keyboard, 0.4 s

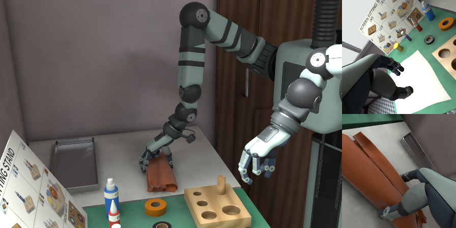R -57 626 1189, -1 100 1, -99 0 -17, 76, tips 13 -4 104, 20 84 106, 6 85 105, -8 34 55. L 181 450 806, 1 100 0, 93 0 37, 36, tips 13 -15 104, 20 -64 106, 6 -64 105, -8 -34 55. Base. Camera 639, -1 35 94, 100 2 0

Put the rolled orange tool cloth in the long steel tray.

R> a1 x33 thumb 0 15 0 index 0 -12 1 middle 0 -15 0
